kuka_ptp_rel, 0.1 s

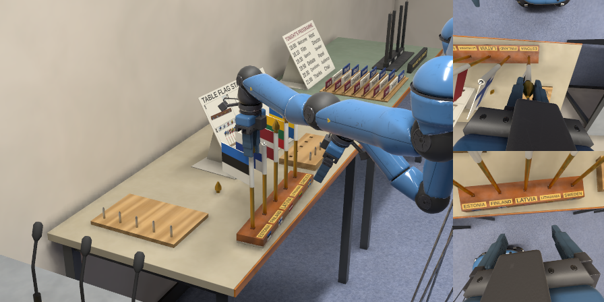R joints 17 0 130 0 -104 -20, 464 -335 954, 42 -13 -90, 2 -99 15, 94. L joints -34 75 22 1 -98 -158, 640 -159 1059, -3 0 -100, 20 98 0, 24. Torso joints 677. Base. Camera -32 1555 1865, 37 -84 -40, -92 -40 -1

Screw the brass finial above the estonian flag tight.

L: PTP_REL {A1 -0.01, A2 1.04, A3 -2.23, A4 -0.05, A5 0.87, A6 -0.91}
L: GRIP(0.1)
